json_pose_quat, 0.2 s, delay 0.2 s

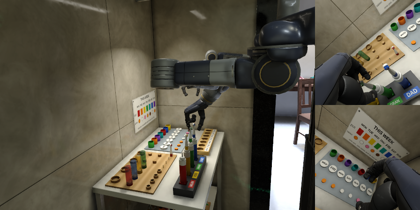R 441 -420 304, 0 0 -100, 100 -1 0, 50, tips 15 15 124, 23 79 125, 7 79 125, -10 40 66, -21 39 60. L 357 -89 215, 1 0 -100, -100 5 -1, 14, tips 15 -27 124, 15 -67 126, 7 -44 66, -10 -41 59, -22 -41 53. Base. Camera 154 843 545, 36 -90 -23, -93 -36 -6
{"right": {"position": [0.441, -0.420, 0.304], "rotation": [0.002, -0.712, -0.702, -0.001], "gripper": 0.050, "thumb": [0.015, 0.015, 0.124], "index": [0.023, 0.079, 0.125], "middle": [0.007, 0.079, 0.125], "ring": [-0.010, 0.040, 0.066], "little": [-0.021, 0.039, 0.060]}, "left": {"position": [0.357, -0.089, 0.215], "rotation": [0.002, -0.690, 0.723, -0.003], "gripper": 0.014, "thumb": [0.015, -0.027, 0.124], "index": [0.015, -0.067, 0.126], "middle": [0.007, -0.044, 0.066], "ring": [-0.010, -0.041, 0.059], "little": [-0.022, -0.041, 0.053]}, "base": [0.000, 0.000, 0.000]}

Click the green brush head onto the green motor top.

{"right": {"thumb": [0.015, 0.014, 0.124], "ring": [-0.010, 0.040, 0.065], "little": [-0.022, 0.040, 0.059]}, "left": {"position": [0.355, -0.091, 0.185], "rotation": [0.000, -0.690, 0.724, 0.000], "gripper": 0.017, "thumb": [0.015, -0.024, 0.124], "index": [0.015, -0.070, 0.126], "middle": [0.006, -0.043, 0.073], "ring": [-0.010, -0.040, 0.065], "little": [-0.022, -0.040, 0.057]}}
